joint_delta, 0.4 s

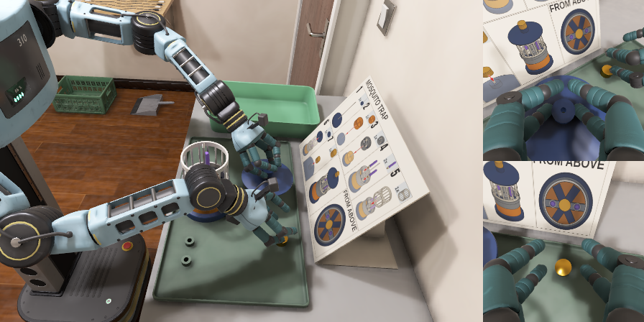R joints 47 26 -38 72 -148 52 -74, 725 -205 82, 75 15 -64, 19 -98 0, 42, tips 18 -29 131, 19 29 131, -19 29 131, -19 -30 131. L joints 83 9 -99 59 -119 30 -54, 703 -53 107, 66 -42 -62, -54 -84 0, 3, tips 19 12 128, 19 -7 126, -19 -20 130, -19 20 131. Torso joints 702. Base. Camera 629 -642 673, -1 73 -68, 100 4 4

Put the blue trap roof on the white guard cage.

R502501501504501504501501t500500500i500500500m500500500r500500500 L620524538557657589390499t500500500i500500500m500515495r500485495 T497 B500500500
